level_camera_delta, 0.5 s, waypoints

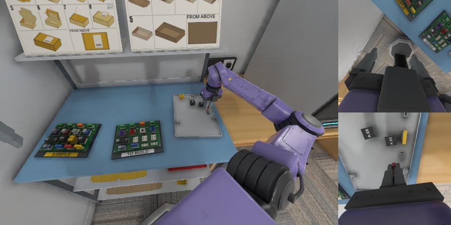R 210 502 499, 0 100 1, 97 0 23, 8. L -397 262 119, 0 100 0, 82 0 58, 94. Base. Head -35 48. Camera 571, 0 74 67, 100 0 0

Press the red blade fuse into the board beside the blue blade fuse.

R357490408499427500492 L500500500 B500500500
